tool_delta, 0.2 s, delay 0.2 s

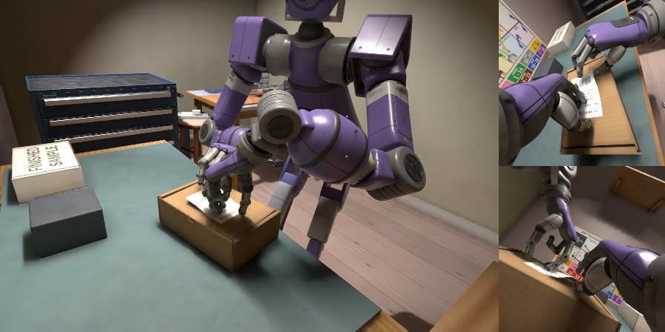R -78 313 587, -48 59 -65, -39 -81 -44, 17, tips 19 30 125, 24 62 126, 6 61 125, -10 40 66. L -21 321 509, 9 100 -3, 92 -10 -37, 32, tips 15 -24 125, 25 -72 126, 7 -70 125, -10 -40 66. Base. Camera 419, 2 41 91, 100 -5 0

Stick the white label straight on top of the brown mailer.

R469495492500499500502t492498500i500500500m500500500r500500500 L500501503499500500501t500500500i499500500m500500500r500501500 B500500500
